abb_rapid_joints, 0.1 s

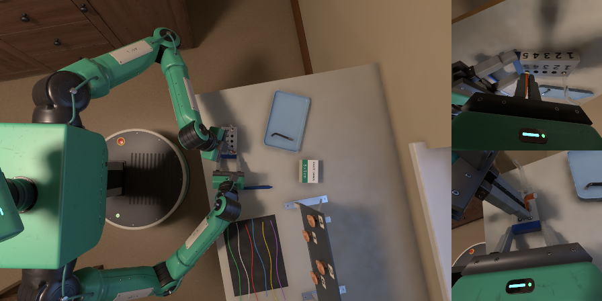R joints 33 15 -47 101 -113 67 -37, 519 103 19, 1 80 -59, 100 -2 -1, 60. L joints 39 40 -55 129 -150 89 -128, 520 134 49, 55 -16 -82, 27 96 0, 6. Torso joints 567. Camera 500 68 1060, 1 6 -100, 100 2 1
T_ROB_R: MoveAbsJ [32.6,14.7,-46.9,101.0,-113.4,67.2,-36.6], vmax, fine, tool0;
T_ROB_R: g_MoveTo 59.8;
T_ROB_L: MoveAbsJ [38.9,40.0,-55.5,129.5,-150.3,88.6,-128.0], vmax, fine, tool0;
T_ROB_L: g_MoveTo 6.3;
Set_torso [566.9];

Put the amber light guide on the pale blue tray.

T_ROB_R: MoveAbsJ [32.6,14.6,-46.9,100.9,-113.4,67.2,-36.5], vmax, fine, tool0;
T_ROB_R: g_MoveTo 49.7;
T_ROB_L: MoveAbsJ [39.5,40.0,-55.2,129.8,-149.5,89.2,-127.9], vmax, fine, tool0;
T_ROB_L: g_MoveTo 0.1;
